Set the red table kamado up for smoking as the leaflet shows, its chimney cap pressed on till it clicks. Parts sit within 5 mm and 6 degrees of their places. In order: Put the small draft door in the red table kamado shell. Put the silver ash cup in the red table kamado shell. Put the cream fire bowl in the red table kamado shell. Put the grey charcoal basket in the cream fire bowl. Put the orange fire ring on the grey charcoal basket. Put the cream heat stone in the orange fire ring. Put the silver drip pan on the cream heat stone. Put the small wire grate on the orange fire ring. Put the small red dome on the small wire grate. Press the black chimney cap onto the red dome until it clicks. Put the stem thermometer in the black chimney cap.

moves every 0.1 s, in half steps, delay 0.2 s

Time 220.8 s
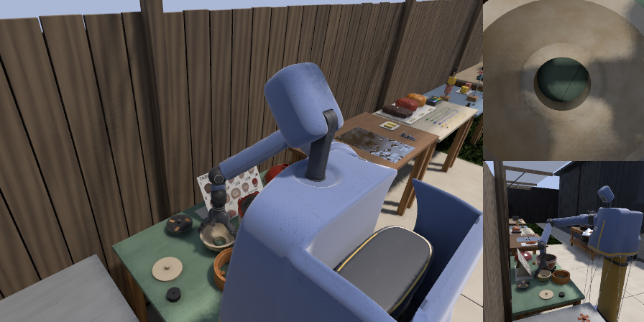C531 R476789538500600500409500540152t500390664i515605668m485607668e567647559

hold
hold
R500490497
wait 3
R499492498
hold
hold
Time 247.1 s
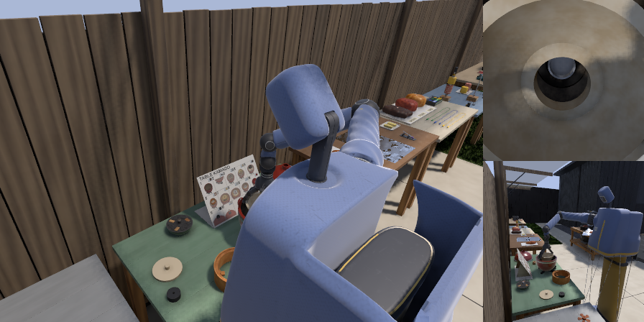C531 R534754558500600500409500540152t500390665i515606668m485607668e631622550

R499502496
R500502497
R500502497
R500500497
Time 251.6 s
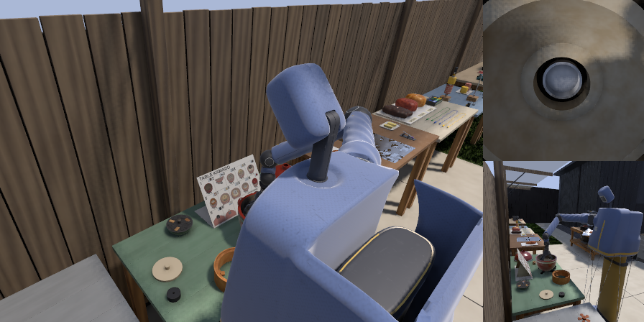C531 R534776557499600500409499541152t500389664i515606668m485606668e625631552

Rt500515509m500488507
Rt500511507i500493504m500491505
Rt500507504i500498501m500495502
Rt500505502i500499500m500497501
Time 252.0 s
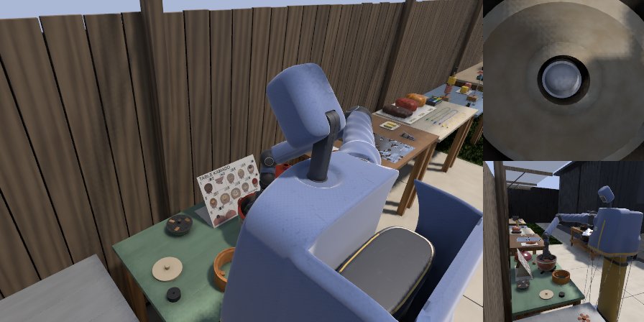C531 R533775558500600500409500540152t500393667i515602671m485603670e624630553

R502508496t500504502i500500499m500498501
R503506495t500501501i500499500m500499501
R505500493t500500501i500499501m500499501
R503496495t500499499i500501500m500500499
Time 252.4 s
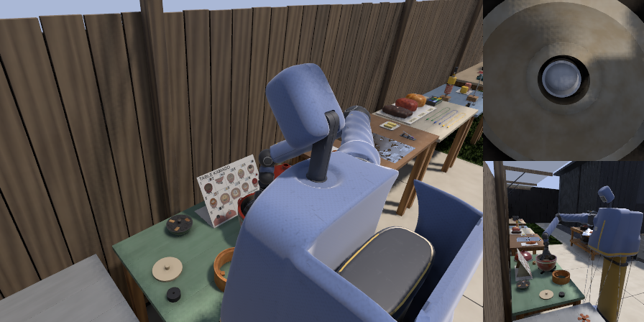C531 R533776558500600500409500540152t500393667i515603670m485604670e624630553

R502492493t500499499m500501500
R502488493t500499499m500501499
R502486496
R500484497t500501500i500501499
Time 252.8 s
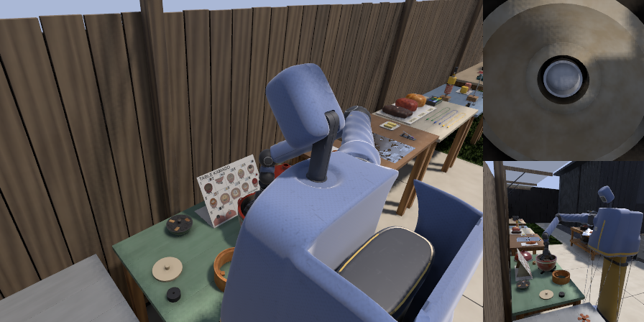C531 R534775557500600500409500540152t500391666i515604669m485606669e625630553

R500484497t500501501
R500484497t500502501
R500484497t500502501i500499501m500498501
R500474497t500503502e502488499
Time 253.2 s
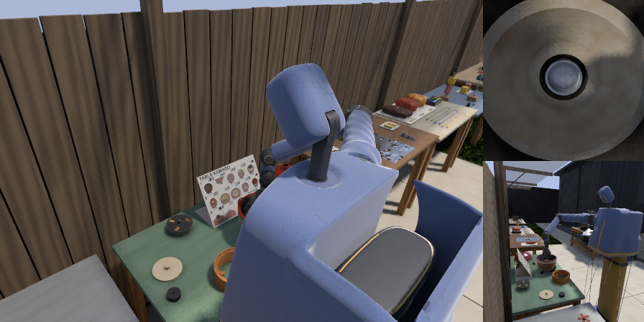C531 R534772557500600500409500540152t500392666i515605669m485605669e626629552

R499460498t500501500i500500501m500499500
R497446497t500508506i500492506m500492506
R500438497t500511507i500487508m500490507
R499420498t500510507i500485508m500490507
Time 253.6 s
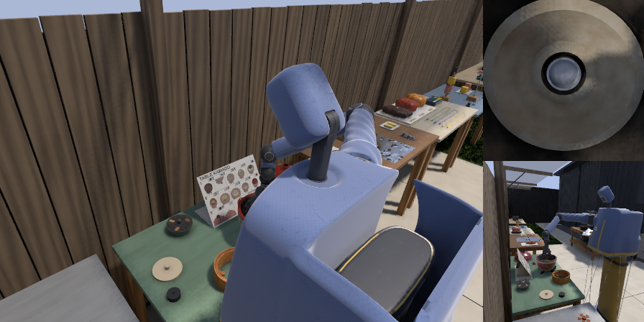C531 R534766557500600500409500540152t500394668i515605670m485604669e629626551

R499404498t500511505i500485504m500487505e518466490
R497398497t500509503i500487502m500487503e514464491
R496400498t500508502i500488501m500489502e514470491
R497418497i500488500m500487500e512476493
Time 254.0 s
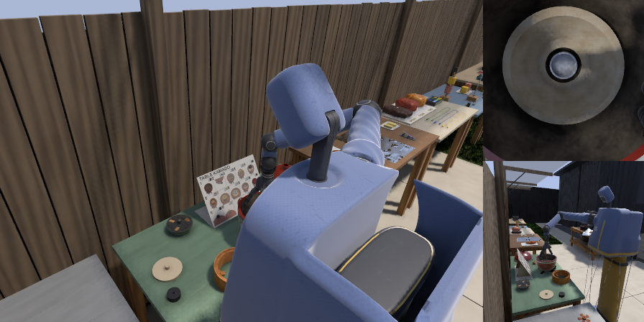C531 R534748557500600500409500540152t500407676i515587678m485590677e634619549

R499442498t500504500i500489500m500489500
R499466498t500510500i500489500m500489500
Rt500510500i500489500m500489500
Rt500510500i500490500m500489500
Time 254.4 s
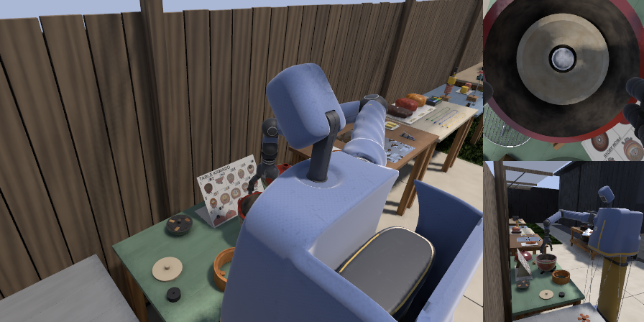C531 R534732557500600500409500540136t500415677i515572678m485575678e636615548

Rt500509500i500496500m500490500
R499496496t500509500i500496500m500496500
Rt500509500m500497500
Rt500509500
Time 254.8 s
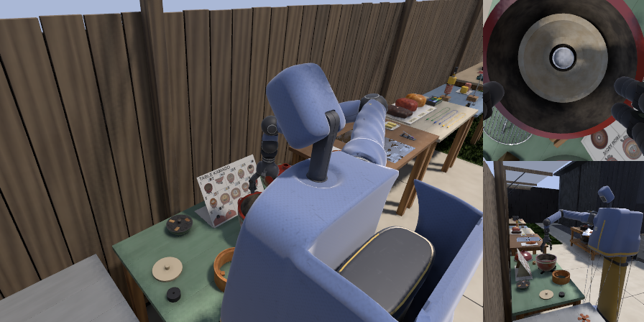C531 R534732558500600500409500540112t500428677i515563678m485563678e636615548

Rt500503500i500496500m500494500
Rt500510500i500489500m500488500
Rt500514500i500484499m500483499
R497480497t500503499i500497500m500497500
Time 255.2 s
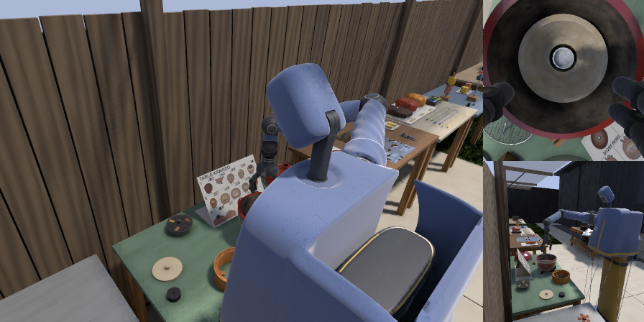C531 R534732557500600500409500540102t500436677i515560678m485560678e636615548

R492460496t500506499i500494500m500494500
R466462497501502504500t500505499i500489500m500489500
R435478499503504510500t500509500i500488500m500488500
R412500502504506515500t500512500i500488500m500488500
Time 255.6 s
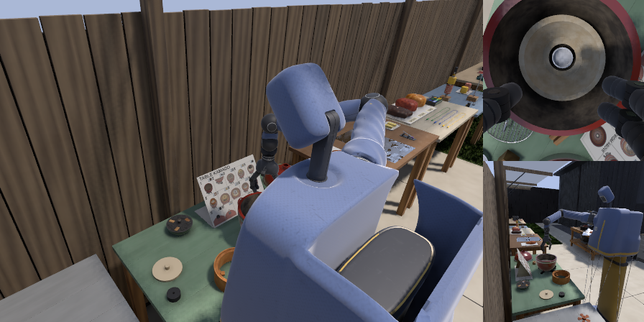C531 R532727557500600500409500541081t500445677i515549678m485549678e635613548

R403518502505506516500t500512500i500488500m500488500e451504519
R400528501507506518500t500512500i500489500m500495500e451508519
R400530501505506519500t500512500i500495500m500495500e457516517
R402530500505506519500t500503500i500498500m500497500e454522517
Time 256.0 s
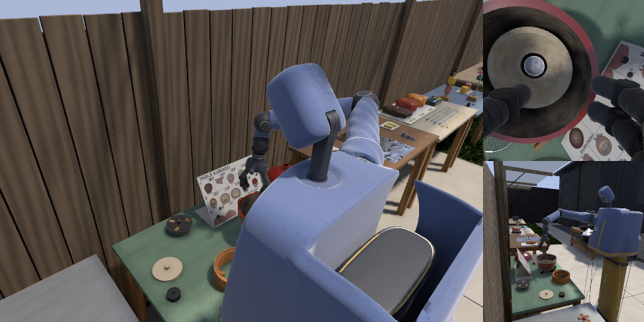C531 R512729558490599503411489544052t500459676i515534678m485533678e623613553

R402530500505508519500t500509498i500492498m500489498e451526516
R402530500504508520500t500504500i500498500m500498500e455528514
R402532500504506520500t500508499i500495499m500496499e453530512
R400530501506506521500t500499501i500503501m500503501
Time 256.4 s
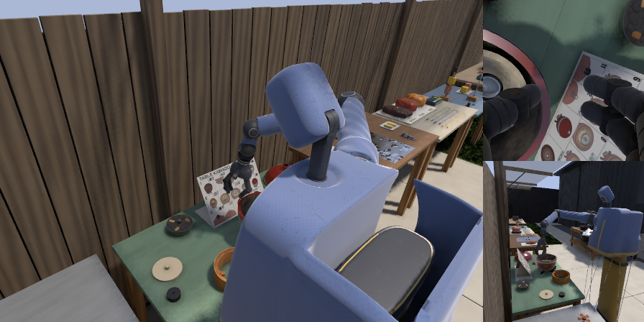C531 R490736559477597507416477548036t500468676i515527677m485527677e610617557

R402530500505506519500t500499501
R402530500504506520500
R400532501502506519500i500501500e444538507
R400532501503506513500e425534507
